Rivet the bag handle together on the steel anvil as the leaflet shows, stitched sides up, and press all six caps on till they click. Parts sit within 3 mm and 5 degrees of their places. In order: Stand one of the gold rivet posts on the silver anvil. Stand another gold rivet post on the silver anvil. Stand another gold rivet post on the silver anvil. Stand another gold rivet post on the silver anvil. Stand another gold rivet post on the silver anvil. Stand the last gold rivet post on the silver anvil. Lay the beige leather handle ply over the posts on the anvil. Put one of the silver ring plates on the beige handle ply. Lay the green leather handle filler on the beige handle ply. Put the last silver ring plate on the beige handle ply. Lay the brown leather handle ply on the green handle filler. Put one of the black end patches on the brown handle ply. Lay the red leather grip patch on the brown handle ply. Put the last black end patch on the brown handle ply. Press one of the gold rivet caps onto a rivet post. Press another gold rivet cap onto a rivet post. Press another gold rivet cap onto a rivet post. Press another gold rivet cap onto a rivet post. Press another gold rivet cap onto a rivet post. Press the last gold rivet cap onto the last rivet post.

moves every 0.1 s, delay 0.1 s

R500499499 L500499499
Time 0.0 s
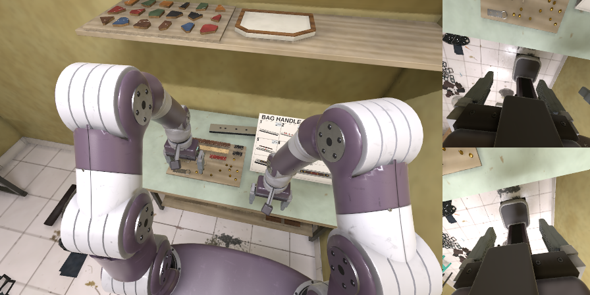C550 R542667327500600500598500478094e546547296 L471648352500600500598500478094e466541305 E512551

R500501499 L500501499
R500507499e500507500 L500506499e500507500
R500514499e500515499 L501513499e500515499
R500519499e500520499 L501520498e500521499
R501524499e500523502 L500524499e500523502
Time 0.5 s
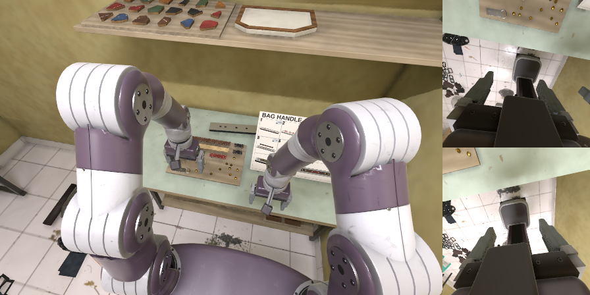C550 R541667327500600500598500478094e546546296 L472648352500600500598500478094e466540305 E512551

R501527498e499526505 L500527499e500524504
R500525499e500524502 L500524499e500523502
R500520499e500521499 L500520499e500521499
R500521498e500521500 L500521498e500522500
R500520498e500521500 L500520498e500521500
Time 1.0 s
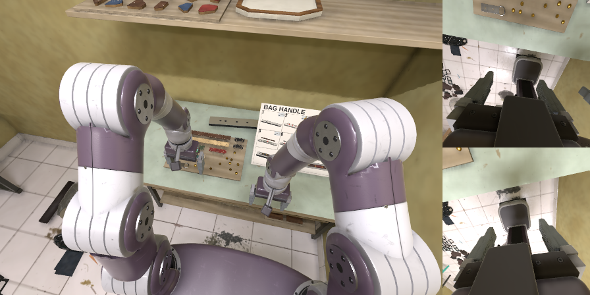C550 R542668327500600500598500478094e546547297 L471650352500600500598500478094e466540306 E512551

R500520499e500521499 L500519499e500521500
R500519499e500521499 L500520499e500521499
R500520499e500521500 L501521499e500522500
R500520499e500521500 L501520499e500521500
R501519499e501520499 L500518499e500520499
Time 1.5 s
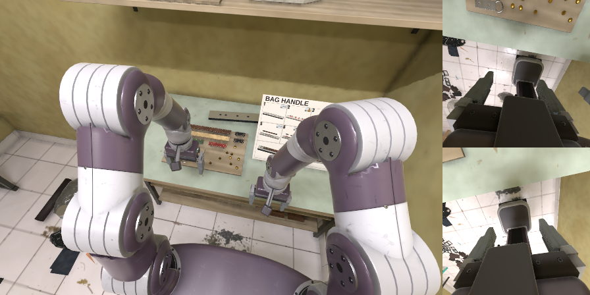C550 R541668327500600500598500478094e546547297 L472650352500600500598500478094e466540306 E512551

R501514499e501517495 L500514499e499518496
R500507499e501510496 L500507499e500511496
hold
R500500499
hold
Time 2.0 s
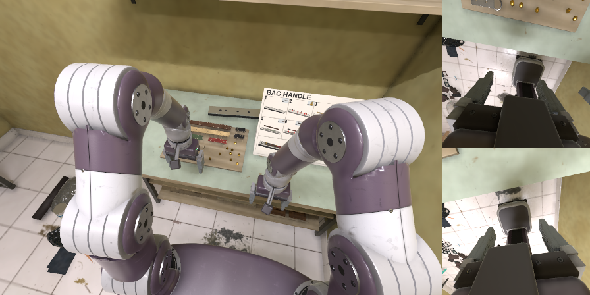C550 R542666327500600500598500478094e546547295 L471648352500600500598500478094e466541305 E512551

hold
hold
B501500503
B503500509
B506499518
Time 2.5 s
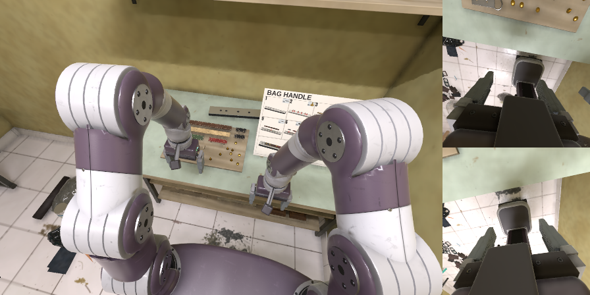C550 R542667327500600500598500478094e546547296 L471648352500600500598500478094e466541305 E512551

B510498528
B514498538
B516499546
B519499554
B521498561
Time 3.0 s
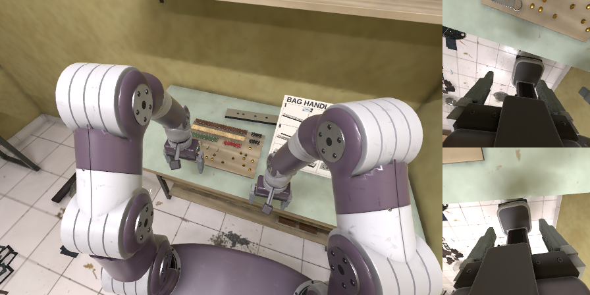C550 R541667327500600500598500478094e546547294 L471648352500600500598500478094e466541305 E512551

B523498567
B525498573
B527498577
B528498580
B529498582
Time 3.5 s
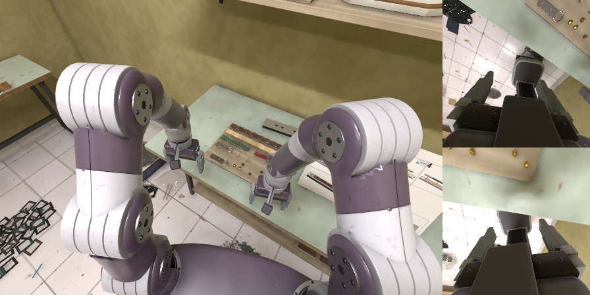C550 R541667327500600500598500478094e547547293 L471648352500600500598500478094e467541305 E512551

B529498583
B529498583
L500499498 B529498582
B528498579
B526498575
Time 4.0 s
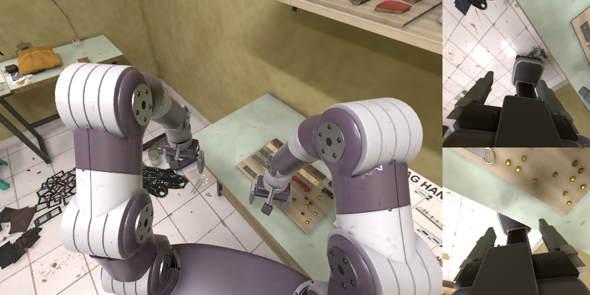C550 R541667327500600500598500478094e547547293 L471648352500600500598500478094e467541304 E512551

B524498571
B523498565
B520498558
B517498550
B515498542
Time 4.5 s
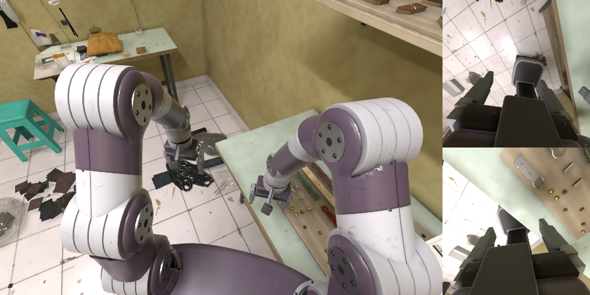C551 R541667327500600500598500478094e546547293 L471648351500600500598500478094e467541304 E512551

B512499534
B509499525
B505499515
hold
hold
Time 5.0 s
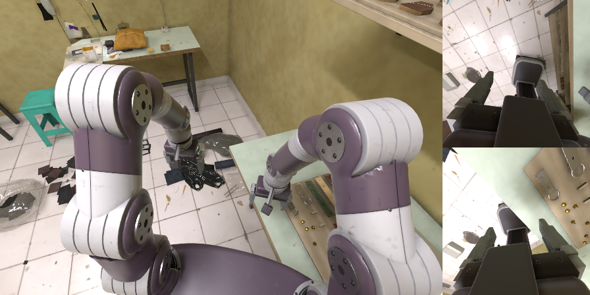C551 R542667327500600500598500478094e546547295 L471648351500600500598500478094e466541304 E512551

hold
hold
hold
E498500
E483499
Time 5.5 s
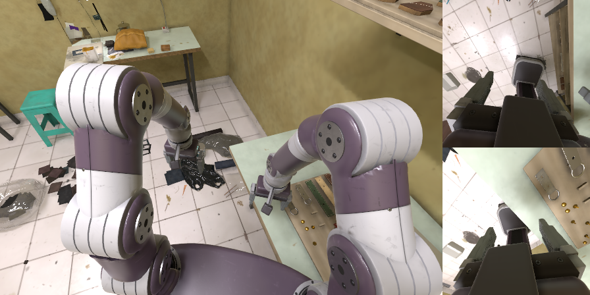C550 R542667327500600500598500478094e546547296 L471648352500600500598500478094e466541305 E512551

E457498
E425496
E393495
E368493
E351492
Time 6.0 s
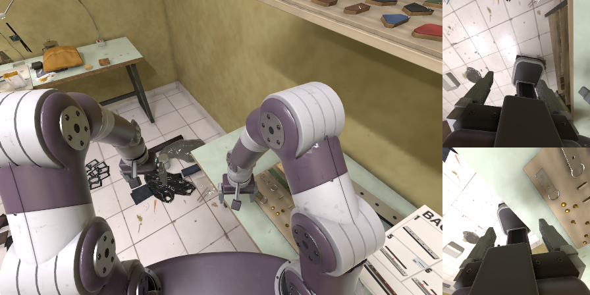C550 R509667335500600500599500511094e523547306 L435649335500600500599500511094e445541289 E494550

E345492
E349492
E364493
E388494
E420496
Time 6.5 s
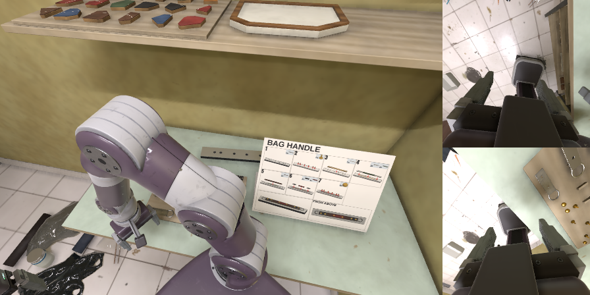C547 R434668309500600500562500578094e465548300 L382649257500600500562500578094e421542232 E448547

hold
hold
hold
hold
hold
hold
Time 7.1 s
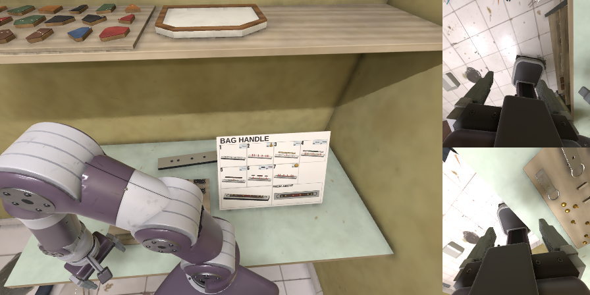C546 R420668293500600500544500590094e451548290 L379650231500600500544500590094e423542215 E436547

hold
R504497506500503500460
R508494513500507500460
R513490522500511500460
R516486530500515500460
R518485534500517500460
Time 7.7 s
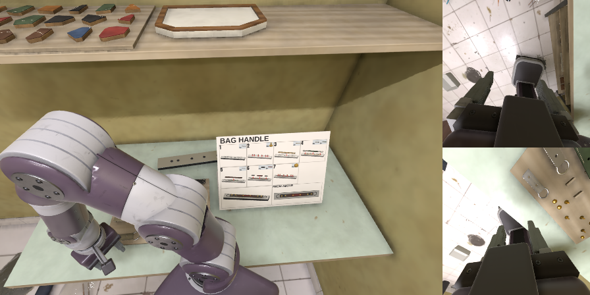C546 R423665300500600500555500584034e454546293 L379650231500600500544500590094e423542215 E436547

R519484536501518500500
R519484536501518500500
R518484536501519499500
R519484536500519499500
R519484536500518499500
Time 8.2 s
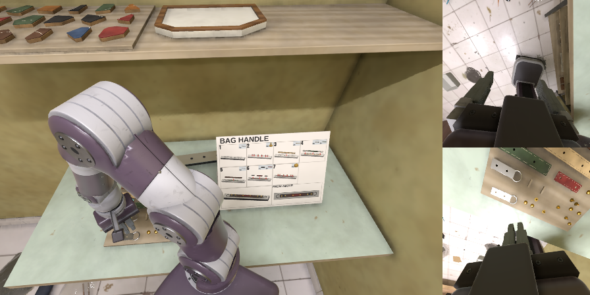C546 R433657319500600500580501561007e465541301 L379650231500600500544500590094e423542215 E436547

R519484536501518499500
R519485535501518499500
R517486531501516499500
R514488527501514499500
R511491520501510499500
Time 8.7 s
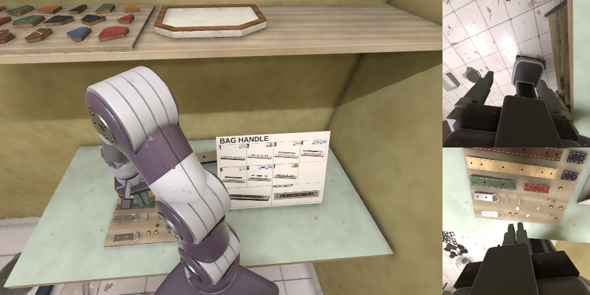C546 R442649336500600499594501533007e474539306 L379650231500600500544500590094e423542214 E436547

R508494513501507500500
R504496506
hold
hold
hold
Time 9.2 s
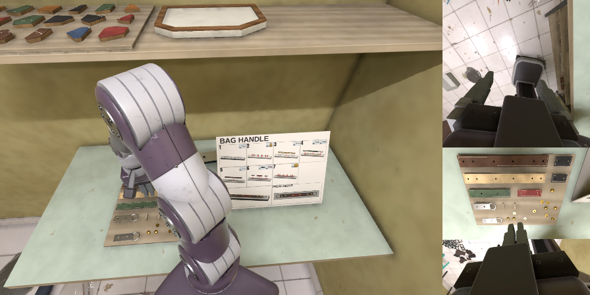C546 R444647341500600500597500525007e476538307 L379649231500600500544500590094e423542214 E436547

R501499500
hold
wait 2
R504503500500495500500
R507508501500489500500
R510516502500481500500
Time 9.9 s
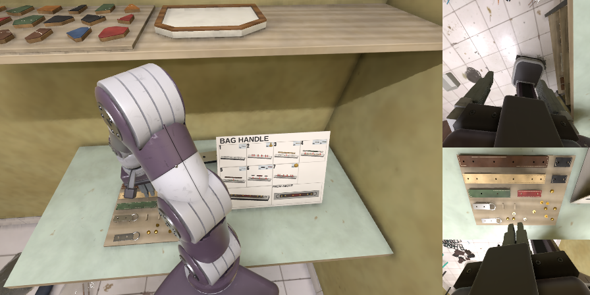C546 R445648341500600500596500528007e476538308 L379650231500600500544500590094e423542214 E436547

R513522503500474500500
R515525503501470500500
R516526503501468500500
R516526503501468500500
R516526504500468500500
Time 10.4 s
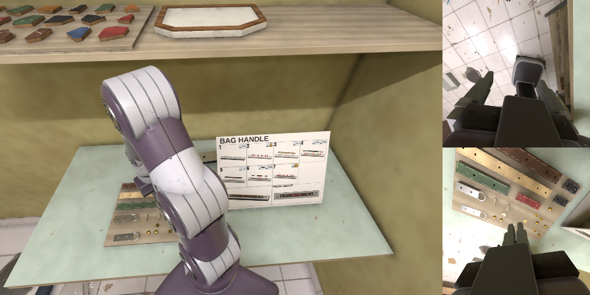C546 R451660343500600500573500568007e473543315 L379649231500600500544500590094e423542214 E436547

R516526504500468500500
R516526504501468500500
R516526503501468501500
R516525503501469500500
R514522503501473500500
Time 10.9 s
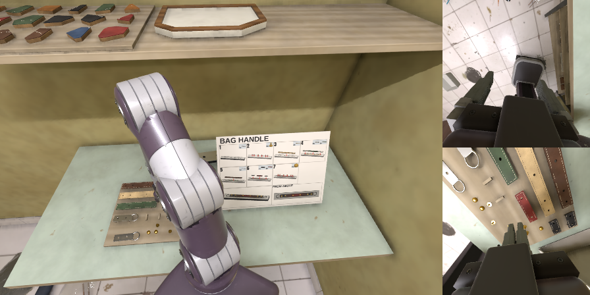C546 R459674345500600499522501598007e471551326 L379650231500600500544500590094e423542214 E436547

R511519502501477500500
R509513502501483500500
R507508500500489500500
R503503500500494500500
hold
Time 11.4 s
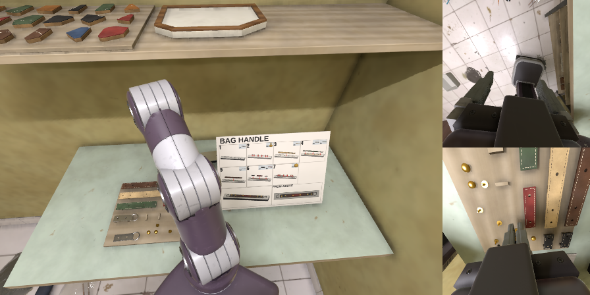C547 R465683346500600500484500599007e471558333 L379649231500600500544500590094e423542214 E436547

hold
R507500499
R513502499
R513506499
R510509499
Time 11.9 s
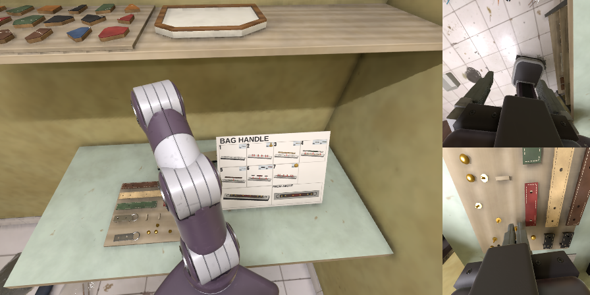C546 R467684346500600500482500598007e472558335 L379650231500600500544500590094e423542214 E436547

R505510499
R502509499e501509502 Le500499500
R501507499e500508500
R501504499e501505499 Le500499500
Re500503500
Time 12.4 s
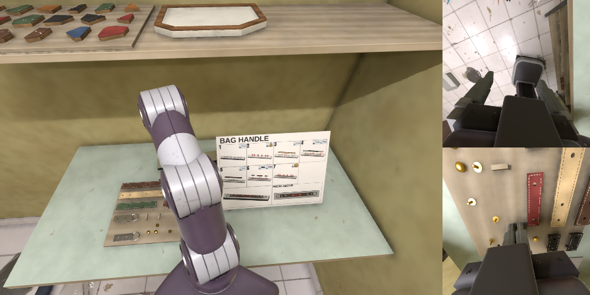C547 R470689346500600500482500598007e473562337 L379649231500600500544500590094e423542214 E436547

R500500500
hold
R500500500500500501493
hold
hold
